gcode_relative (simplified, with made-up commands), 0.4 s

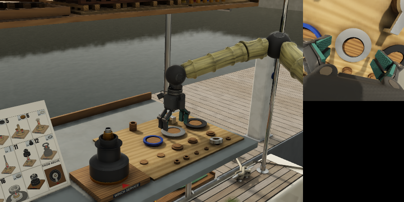R 756 -271 47, 1 0 -100, -38 -92 0, 112. Camera 210 1055 684, 42 -84 -34, -89 -45 1

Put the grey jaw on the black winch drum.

G91 G1 X-0.5 Y-1.4 Z-4.1 A0.2 B0.1 C0.0 S111.9
